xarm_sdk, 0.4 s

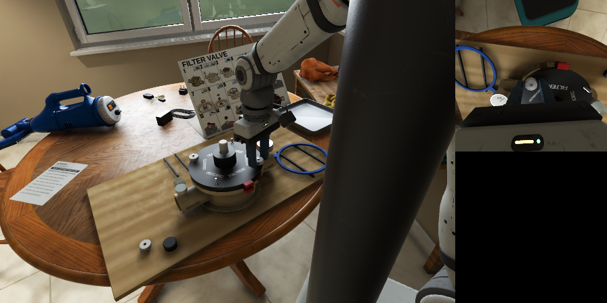R 247 413 128, 0 1 -100, -98 20 1, 34. Base. Camera -214 145 529, 64 51 -57, 56 -82 -10
arm.set_servo_cartesian([246.5, 413.5, 128.2, 179.6, 0.5, -101.7])
arm.set_gripper_position(260)
base.move(0.0, 0.0, 0.0)

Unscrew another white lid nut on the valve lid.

arm.set_servo_cartesian([246.6, 413.5, 128.2, 179.7, 0.5, -101.5])
arm.set_gripper_position(105)
